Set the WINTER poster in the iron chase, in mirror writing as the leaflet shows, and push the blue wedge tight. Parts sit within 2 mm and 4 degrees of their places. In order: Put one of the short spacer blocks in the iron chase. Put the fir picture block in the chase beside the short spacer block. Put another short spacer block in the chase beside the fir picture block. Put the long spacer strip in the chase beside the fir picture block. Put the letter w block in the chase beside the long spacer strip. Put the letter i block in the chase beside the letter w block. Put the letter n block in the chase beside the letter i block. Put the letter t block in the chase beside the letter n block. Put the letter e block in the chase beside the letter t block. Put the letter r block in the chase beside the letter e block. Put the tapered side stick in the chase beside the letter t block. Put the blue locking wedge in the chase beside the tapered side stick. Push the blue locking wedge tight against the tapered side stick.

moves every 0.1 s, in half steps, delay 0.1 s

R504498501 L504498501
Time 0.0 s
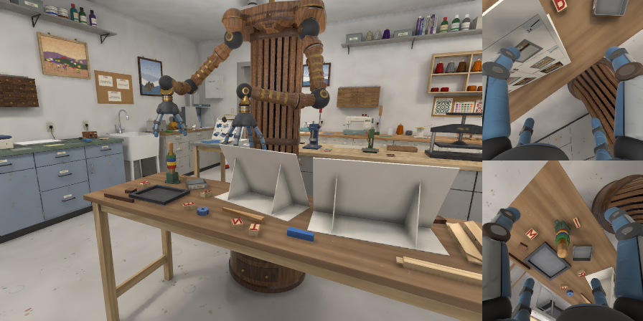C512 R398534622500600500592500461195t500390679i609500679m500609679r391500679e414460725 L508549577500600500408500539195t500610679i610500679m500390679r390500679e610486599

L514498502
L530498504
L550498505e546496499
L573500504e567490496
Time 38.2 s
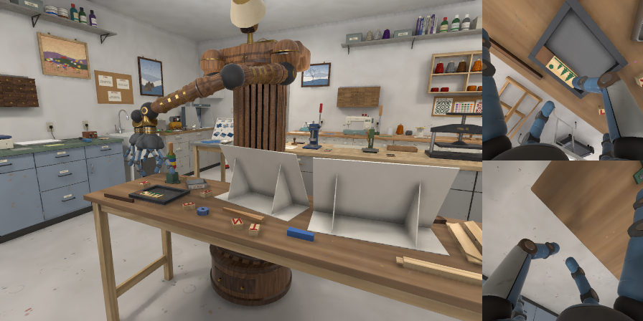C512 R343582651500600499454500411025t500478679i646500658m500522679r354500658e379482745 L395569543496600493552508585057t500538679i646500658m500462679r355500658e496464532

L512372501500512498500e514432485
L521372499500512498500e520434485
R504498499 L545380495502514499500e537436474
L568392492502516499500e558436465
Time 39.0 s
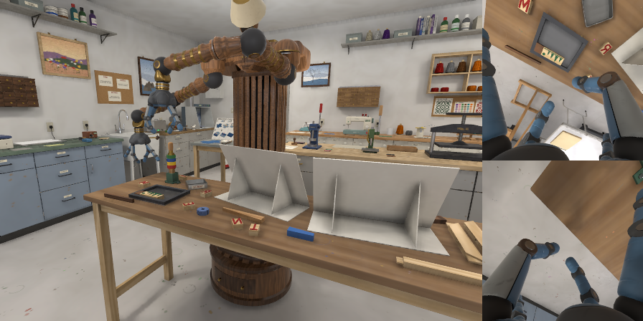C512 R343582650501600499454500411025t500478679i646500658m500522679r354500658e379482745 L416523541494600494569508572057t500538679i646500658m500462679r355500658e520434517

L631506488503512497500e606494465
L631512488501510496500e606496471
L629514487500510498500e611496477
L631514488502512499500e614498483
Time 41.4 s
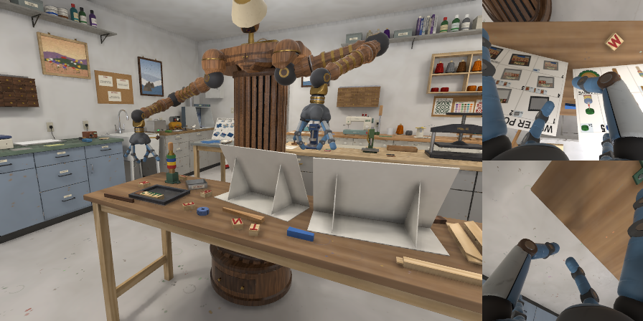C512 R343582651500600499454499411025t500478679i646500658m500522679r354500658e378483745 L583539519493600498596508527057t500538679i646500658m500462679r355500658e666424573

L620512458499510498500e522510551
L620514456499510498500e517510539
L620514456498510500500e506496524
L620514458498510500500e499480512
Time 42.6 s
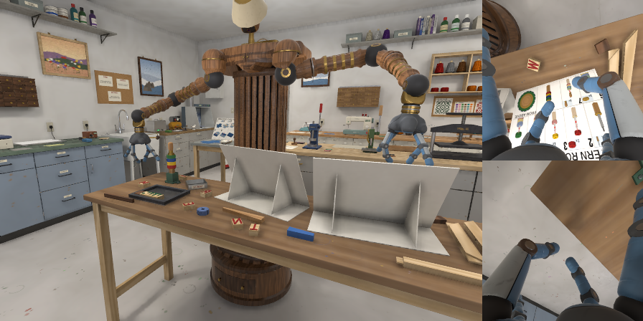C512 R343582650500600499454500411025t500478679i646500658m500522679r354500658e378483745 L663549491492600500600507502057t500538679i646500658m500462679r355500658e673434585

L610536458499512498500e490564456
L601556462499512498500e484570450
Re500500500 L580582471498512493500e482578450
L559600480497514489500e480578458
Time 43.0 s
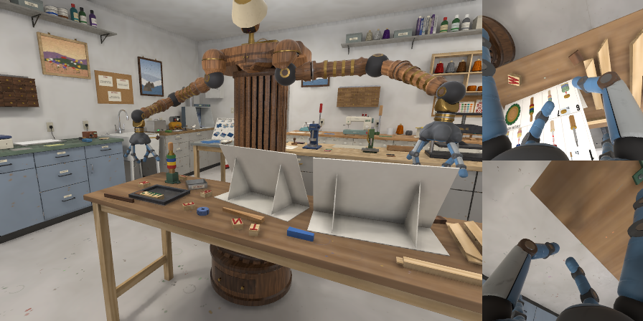C512 R343582650500600499454500411025t500478679i646500658m500522679r354500658e378483745 L685555483492600501599508493057t500538679i646500658m500462679r355500658e671449575

L532606488497512489500e479574468
L512598495497510489500e482560475
L500574498498506491500
L498548501498504493500
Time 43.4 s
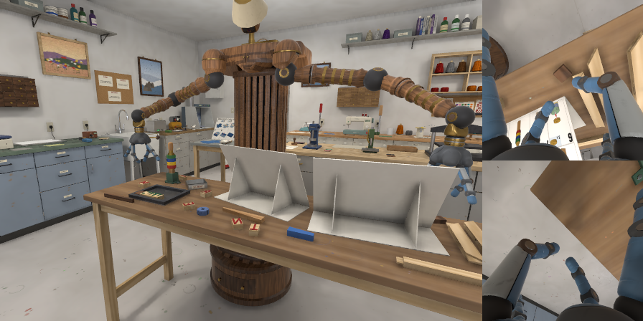C512 R344581650500600499454500411025t500478679i646500658m500522679r354500658e378483745 L697579479497600500598503483057t500538679i646500658m500462679r355500658e666465567

L496522501
L498504501
hold
hold
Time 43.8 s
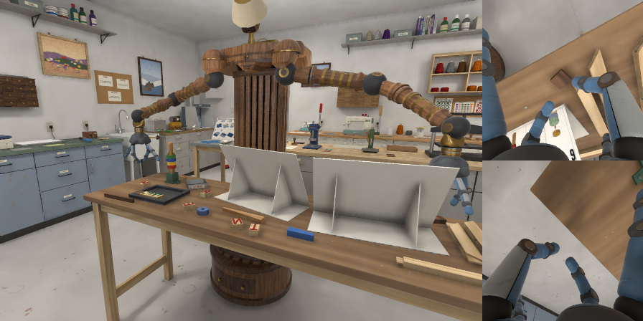C512 R343582650500600499454500411025t500478679i646500658m500522679r354500658e378483745 L697586479499600500598500481057t500538679i646500658m500462679r355500658e665469566

hold
hold
L497498503
L495498503
hold
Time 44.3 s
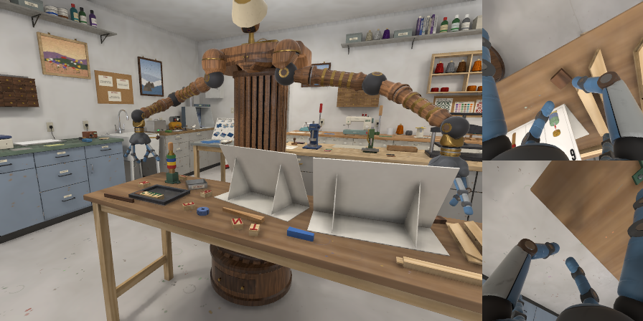C512 R343582650500600499454500411025t500478679i646500658m500522679r354500658e378483745 L697586479500600500598500481057t500538679i646500658m500462679r355500658e665469567

hold
L499520504t500499500m500501500
L499544506t500498499i498500502m500504499r502500502
L498556508t500501500i501500500m500501500r499500500
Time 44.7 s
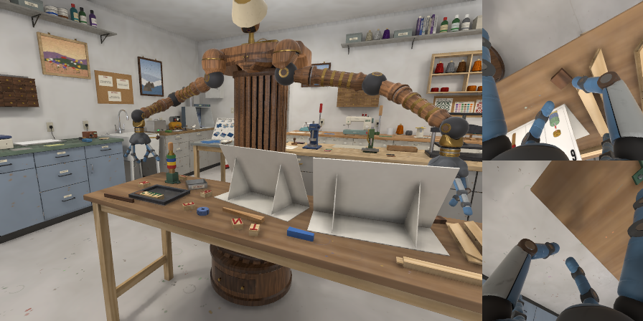C512 R343582650500600499454500411025t500478679i646500658m500522679r354500658e378483745 L697588479500600500598500481056t500538679i646500658m500462679r355500658e665471566

L502554507500498498500t500500501e483534485
L501548504t500500501
L500536502
L500520502
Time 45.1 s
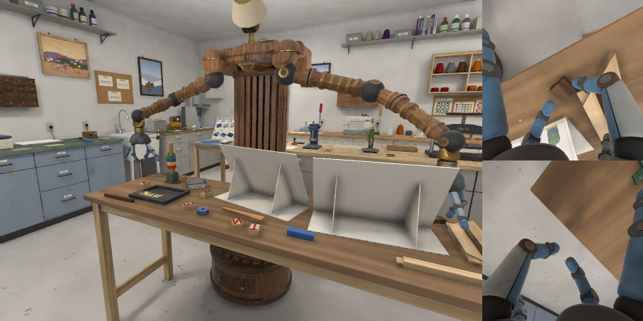C512 R343582650500600499454500411025t500478679i646500658m500522679r354500658e378483745 L696600480500600500598500482055t500538679i645500658m500463679r354500657e661479563

hold
hold
Lt500496500m500502500
Lt500494500m500508500
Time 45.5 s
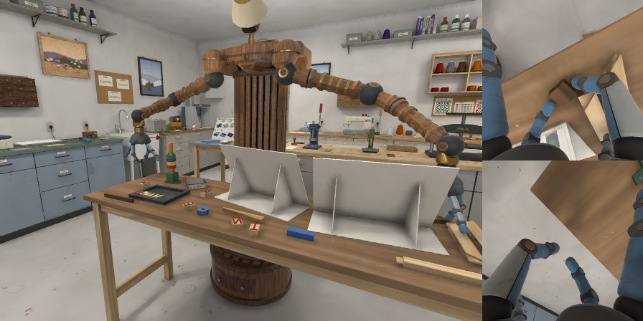C512 R343582650500600499454500411025t500478679i646500658m500522679r354500658e378483745 L696603480500600500598500482054t500537679i644500659m500463679r354500657e660481563

Lt500494500m500505500
Lt500494500m500505500
Lt500499500m500501500
Lt500498499i499500500m500504499r503500503
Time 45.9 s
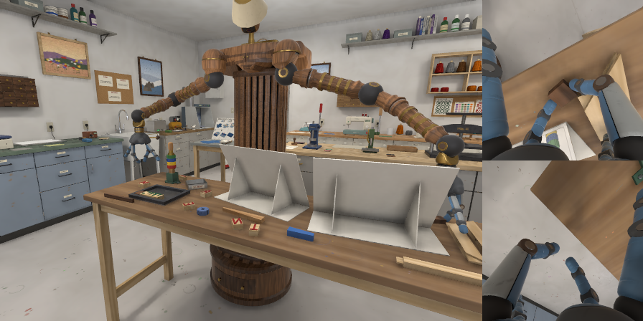C512 R343582650500600499454500411025t500478679i646500658m500522679r354500658e378483745 L696603479500600500598500482042t500531679i644500659m500468679r354500657e660481563

Li498500502m500504498r505500504
Lt500496498i498500502m500505498r505500504
Lr504500503
Lt500497499i499500500r505500504
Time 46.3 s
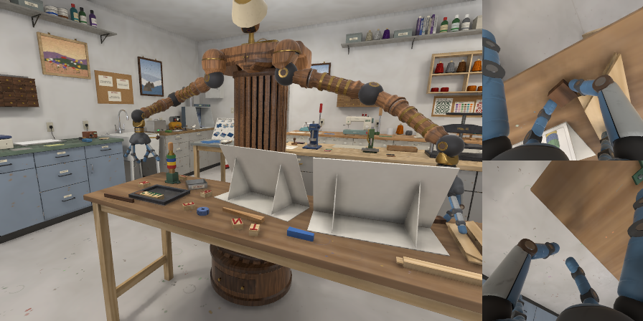C512 R343582650500600499454500411025t500478679i646500658m500522679r354500658e378483745 L696603480500600500598500482041t500530679i641500662m500470678r358500661e660481563

Lr505500504
L499494504i499500501
L499474504i496500503
L500450502500498500500
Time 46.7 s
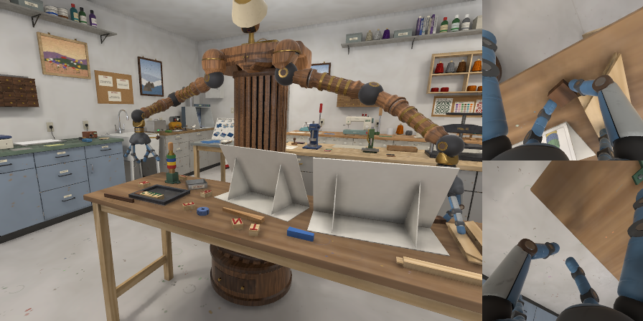C512 R343582650500600499454500411025t500478679i646500658m500522679r354500658e378483745 L696603480500600500598500482040t500530679i640500663m500470679r363500665e660481563

L495418503500496500500i498500501r501500501e527436517
L485394509500494502500i499500501e534412529
L466384518500492502500e537404542
L442390526500490502500e532404543
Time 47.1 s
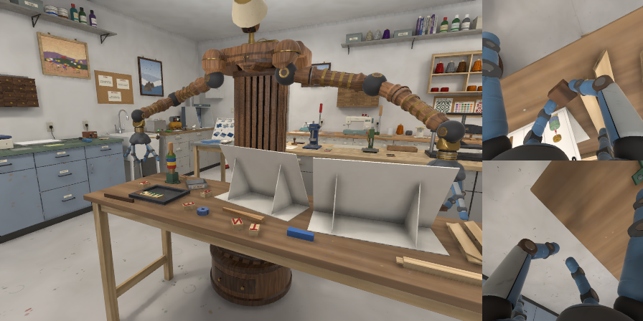C512 R344581650500600499454500411025t500478679i646500658m500522679r354500658e378483745 L695590480501600500599499484040t500530679i636500665m500470679r364500666e666467568

Re499502498 L417408533501488502500i499500500r499500499e522410543
L399430540501486502500e515420537
L387450546501488502500e509432529
L380464548501488502500r501500500e503444519
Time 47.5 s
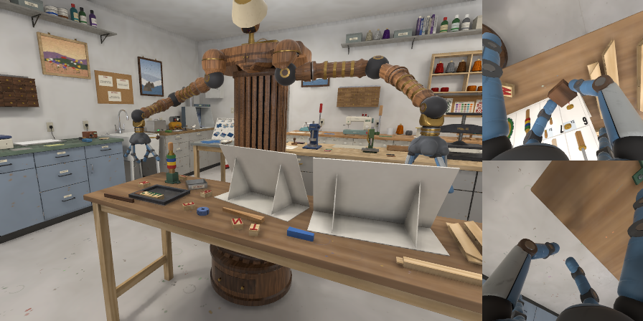C512 R343581650500600499454500411025t500478679i646500658m500522679r354500658e378483745 L678567486501600499600499494040t500530679i635500666m500470679r364500666e672447578

L379470548501488502500e499450512
L380472548501488502500e495452505
L380474548501488504500e492454500
L379472548503488505500
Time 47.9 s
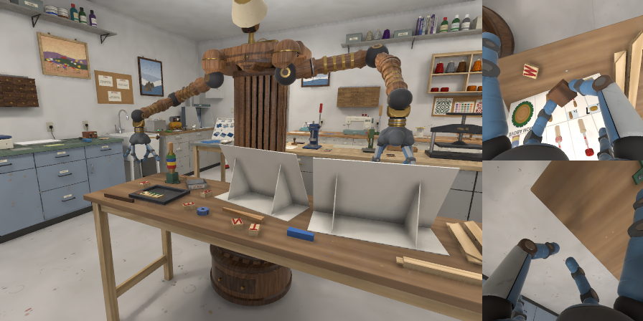C512 R343582650500600499454500411025t500478679i646500658m500522679r354500658e378483745 L652560496502600499600498503040t500530679i635500666m500470679r365500666e672434582

L379472548503488503500
L379474548501488502500e486470482
L379472548501488502500e482466475
L380472548501488502500e479472468
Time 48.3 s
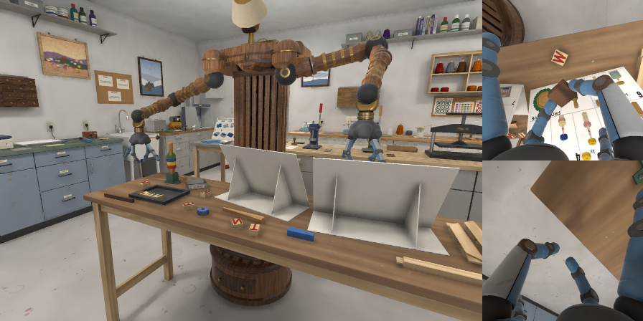C512 R343582650500600499454500411025t500478679i646500658m500522679r354500658e378483745 L625554506501600499599499513040t500530679i635500666m500470679r365500666e669425580

L380472548501488502500e476478463
L380472548501490502500e474486456
L381472546501490502500e470488449
L380474544501488502500e462494437
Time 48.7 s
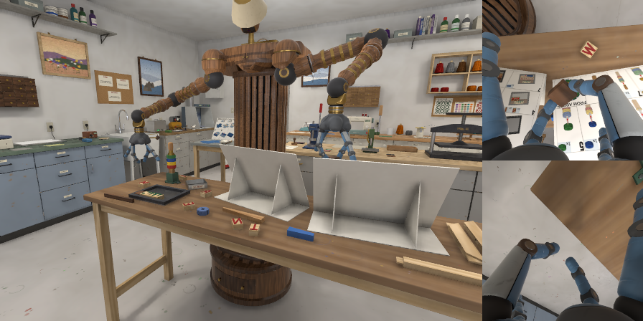C512 R343582650500600499454500411025t500478679i646500658m500522679r354500658e378483745 L598548516501600499598499522040t500530679i635500666m500470679r365500666e664419572

L378474541502488500500e457500427
L379474537502488500500e446502418
L378472535501488502500e439504416
L378472533501490502500e429506414
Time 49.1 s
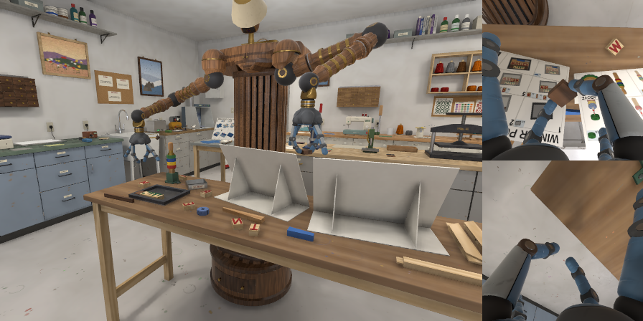C512 R343582650500600499454500411025t500478679i646500658m500522679r354500658e378483745 L571542524501600500595499532040t500530679i635500666m500470679r365500666e654418556

L379474529501490502500e417508411
L376474524500488502500e407508410
L377472522500488502500e394508415
L375472520501488502500e390506422
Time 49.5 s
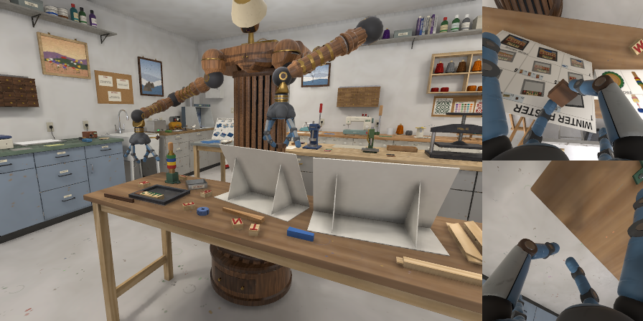C512 R343582650500600499454500411025t500478679i646500658m500522679r354500658e378483745 L544536530501600500592500540040t500530679i635500666m500470679r365500666e636419536

L376472516501488502500e381506431
L377474514500488502500e379504438
L377474514500490502500e377504448
L377472514501490502500e376504458
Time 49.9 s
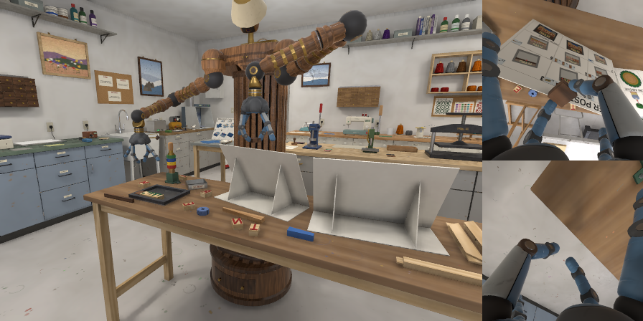C512 R343582650500600499454500411025t500478679i646500658m500522679r354500658e379483745 L515530533501600500587500549040t500530679i635500666m500470679r365500666e610419519

L377472512501488502500e380506468
L377472512500488502500e380504476
L377472512500488502500e376502485
L377472512500490502500e378502492
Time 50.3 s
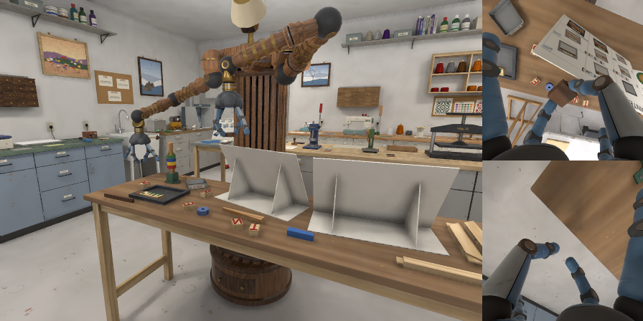C512 R343582650500600499454500411025t500478679i646500658m500522679r354500658e379483745 L490525535500600500583499556040t500530679i635500666m500470679r365500666e582419511

L377472512500490502500e381506499
L377474512500488502500e385506506
L377478512500488502500e383508514
L377484512500486502500e384514518
